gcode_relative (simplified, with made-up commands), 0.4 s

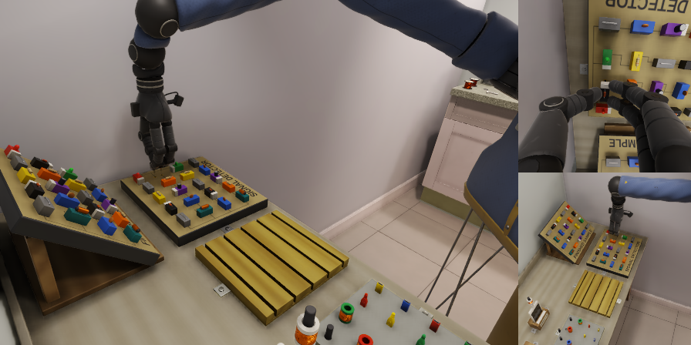R 968 -113 857, -1 1 -100, -73 69 2, 9, tips 0 -16 175, 15 16 177, -15 15 178. Base. Camera 666 664 1261, 4 -88 -47, -99 -8 7

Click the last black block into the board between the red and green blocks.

G91 G1 X-0.3 Y-0.2 Z-2.4 A-0.3 B-0.5 C0.2 S0.0
